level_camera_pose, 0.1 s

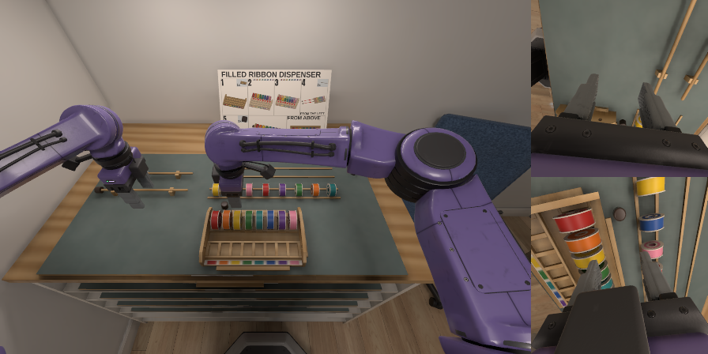R -80 477 361, 0 99 15, 0 -15 99, 57. L -322 448 339, 1 100 0, 0 0 100, 57. Base. Camera 593, 0 75 66, 100 0 0
R480619340500599515500485599057 L419612335501600500500500600057 B500500500

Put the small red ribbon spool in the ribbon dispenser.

R494620353500600504500496600057
